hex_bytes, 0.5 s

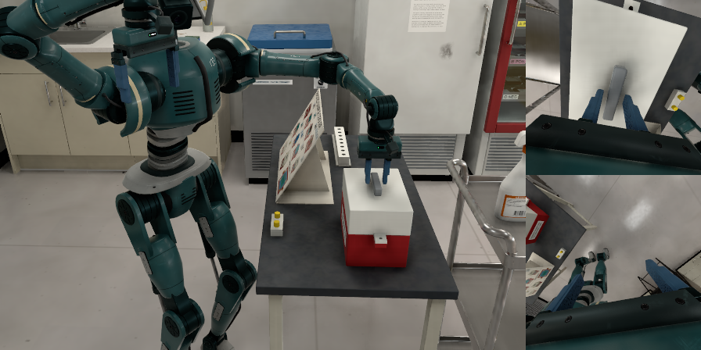R -225 309 976, 0 100 0, -63 0 -78, 110. L 298 673 1263, 0 100 1, -100 0 7, 36. Base. Camera 880, -1 46 89, 100 2 0

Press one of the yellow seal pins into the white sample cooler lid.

800800800800800800000802801669800800800AD1800800800
